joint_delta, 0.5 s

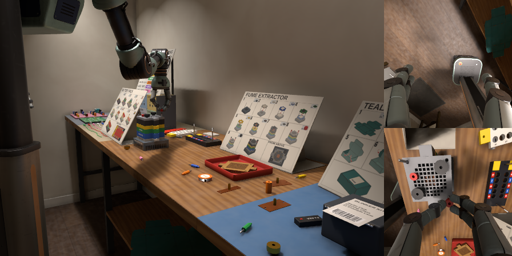R joints 30 6 75 5 -104 49, 570 -282 193, 0 0 -100, 64 -77 0, 5, tips 0 -11 145, 12 11 147, -12 10 147. L joints -5 24 123 27 -115 104, 367 309 221, 0 0 -100, 0 -100 0, 126, tips 0 75 145, 12 -74 147, -12 -74 147. Torso joints 892. Base. Camera -797 -615 350, 97 13 -18, 14 -99 0

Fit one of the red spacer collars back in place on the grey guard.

R497500496500506500495t500505498i500496499m500495498 B500500500
